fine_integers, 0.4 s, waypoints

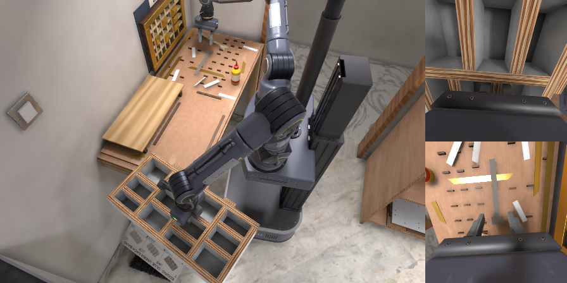R 439 -481 944, 4 17 -98, 98 -19 0, 52. L 295 471 974, 0 0 -100, -43 -90 0, 18. Base. Camera 151 770 1879, 12 -55 -83, -98 -19 -2
43915,-48076,94401,-23319,-19257,-2090,5204,29549,47083,97442,30620,-6999,3,1793,0,0,0

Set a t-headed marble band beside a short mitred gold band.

42679,-54715,90325,-22382,-18491,-3775,5204,29662,47091,97982,30673,-7014,249,0,-47,10,0
